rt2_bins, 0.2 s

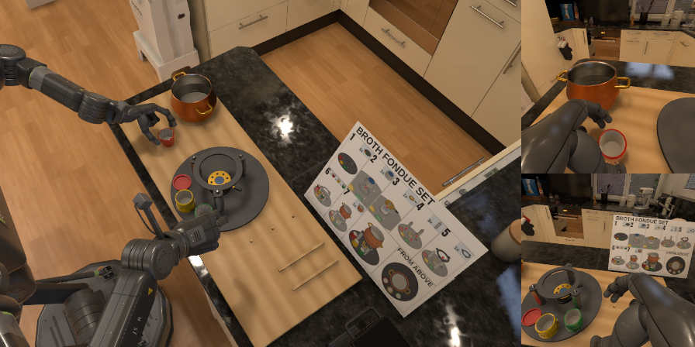R 421 -265 216, 11 51 -85, 98 -20 0, 61, tips 15 9 124, 24 84 126, 6 84 125, -10 41 66, -21 39 60. L 502 141 63, 29 -50 -82, -87 -50 0, 65, tips 15 -7 124, 24 -87 126, 7 -87 125, -10 -40 66, -22 -39 59. Base. Camera 312 -687 1074, 30 45 -84, 84 -54 0

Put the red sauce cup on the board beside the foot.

0 128 128 128 128 128 128 93 128 128 128 128 128 128 128 128 128 128 128 128 128 128 128 128 128 121 128 128 128 137 128 120 128 128 135 128 128 136 128 128 128 128 128 128 128 128 128 128
